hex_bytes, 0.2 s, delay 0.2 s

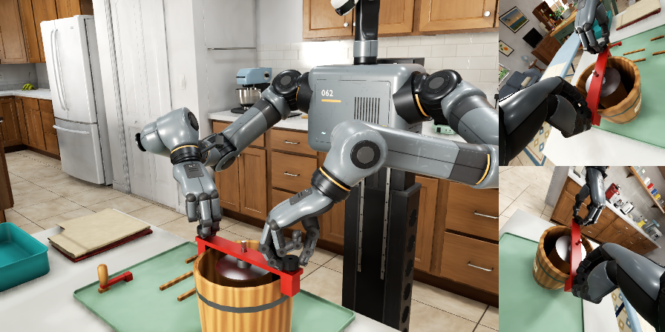R -100 342 795, 0 100 1, 39 1 -92, 23, tips 17 27 123, 25 66 124, 6 68 124, -13 40 60. L 62 340 644, 1 100 1, 100 -1 -2, 23, tips 18 -28 123, 25 -68 125, 6 -67 124, -13 -41 59. Camera 576, -1 26 97, 100 3 0

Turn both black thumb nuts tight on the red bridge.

80980E7F88037E8A6BB8E7FF7F380480080080080080F80E8008008008078047FF7F3809A75B718028188038008008008007DF80D800800800
